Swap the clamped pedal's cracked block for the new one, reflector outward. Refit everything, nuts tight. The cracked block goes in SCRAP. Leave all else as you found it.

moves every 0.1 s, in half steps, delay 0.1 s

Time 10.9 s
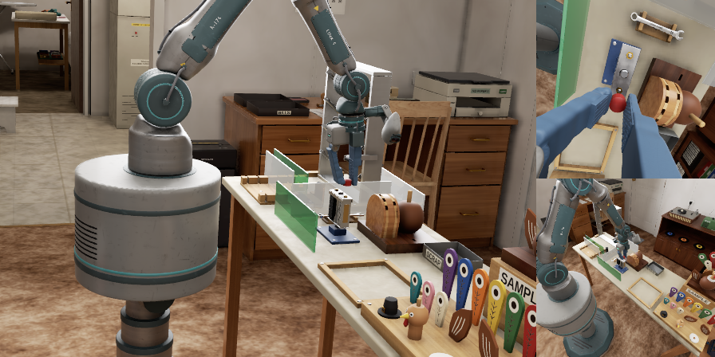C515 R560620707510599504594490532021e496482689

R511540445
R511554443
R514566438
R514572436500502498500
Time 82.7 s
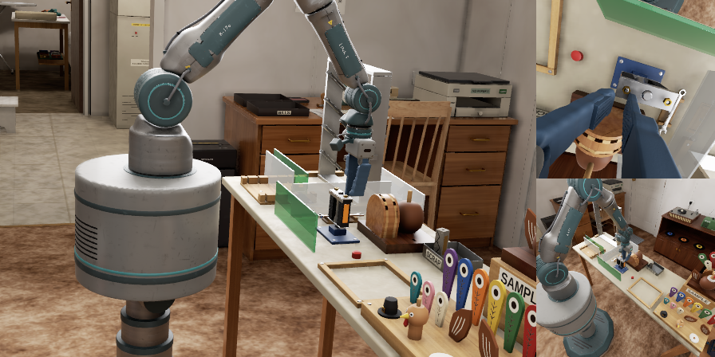C515 R562629710499600500468499595017e505490693

R466498493
R463496487
R469496486
R483498487
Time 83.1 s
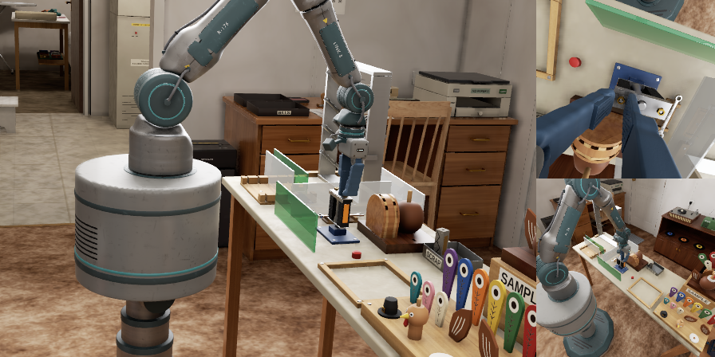C515 R556629709500600500468500595017e502488693

R500498490
R516498497
R531498502
R538498509
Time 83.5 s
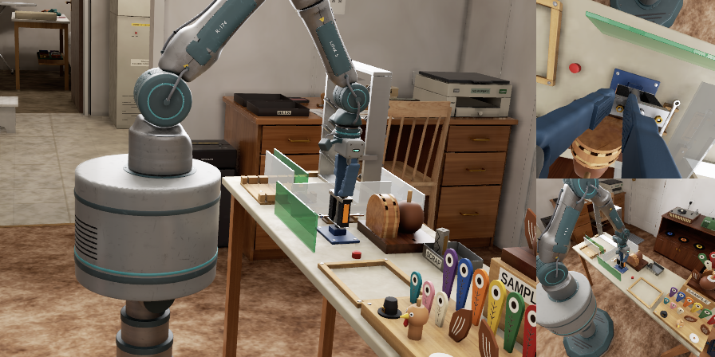C515 R555629708500600500468500595017e502487692

R540498508
R524498509
R504496507
R478496500
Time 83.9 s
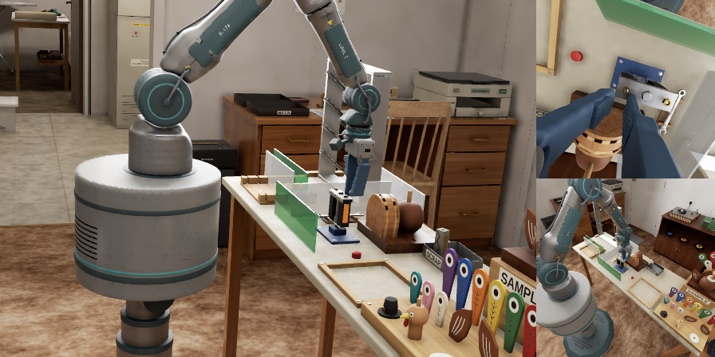C515 R562629710500600500468499595017e505490693

R466496493
R463498489
R467498488
R480498492
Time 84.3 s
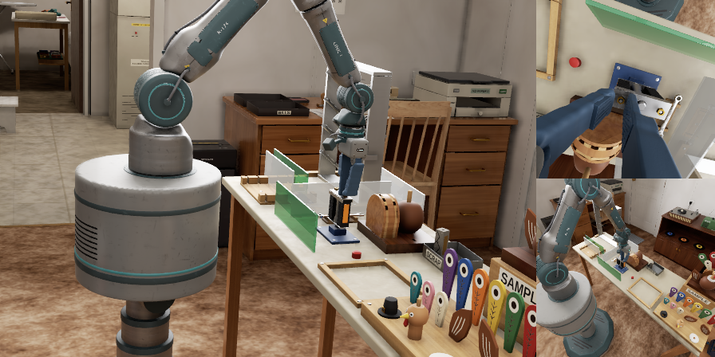C515 R556629709500600500468500595017e502488693

R491498498
hold
hold
R501496496
R506496491
